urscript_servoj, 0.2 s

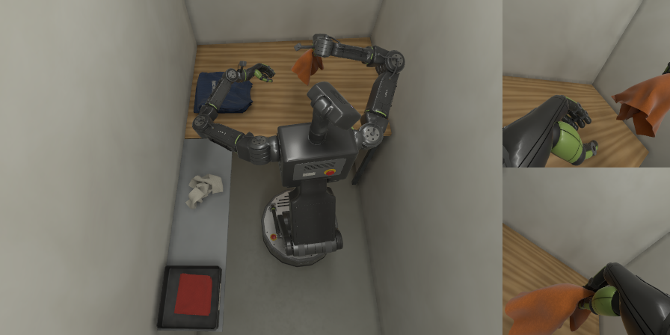R joints 111 29 -77 107 62 -104 80, 508 -97 457, 25 -6 -97, 95 -19 26, 0, tips 13 40 126, 22 53 126, 5 54 129, -12 47 122, -28 48 109. L joints 70 51 -67 87 130 -46 15, 536 107 306, -32 -84 -44, -93 36 0, 30, tips 15 -24 124, 21 -69 125, 4 -70 125, -12 -70 122, -28 -72 109. Torso joints 444. Base. Camera -580 245 1489, 46 1 -89, -10 -99 -7
servoj([1.9448, 0.5106, -1.3406, 1.8689, 1.0798, -1.8121, 1.3938]) # right
rq_move(255) # right
set_thumb([0.013, 0.040, 0.126]) # right
set_index([0.022, 0.053, 0.126]) # right
set_middle([0.005, 0.054, 0.129]) # right
set_ring([-0.012, 0.047, 0.122]) # right
set_little([-0.028, 0.048, 0.109]) # right
servoj([1.2154, 0.8904, -1.1696, 1.5177, 2.2710, -0.8036, 0.2619]) # left
rq_move(175) # left
set_thumb([0.015, -0.024, 0.124]) # left
set_index([0.021, -0.069, 0.125]) # left
set_middle([0.004, -0.070, 0.125]) # left
set_ring([-0.012, -0.070, 0.122]) # left
set_little([-0.028, -0.072, 0.109]) # left
set_torso([0.444])
set_base([0.000, 0.000, 0.0000])

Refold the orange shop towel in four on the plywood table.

servoj([1.9748, 0.4936, -1.3910, 1.8405, 1.0881, -1.8090, 1.4444]) # right
set_thumb([0.020, 0.082, 0.105]) # right
set_index([0.019, 0.030, 0.116]) # right
set_middle([0.005, 0.037, 0.119]) # right
servoj([1.2696, 0.8673, -1.2079, 1.5181, 2.2090, -0.7406, 0.3614]) # left
set_torso([0.445])
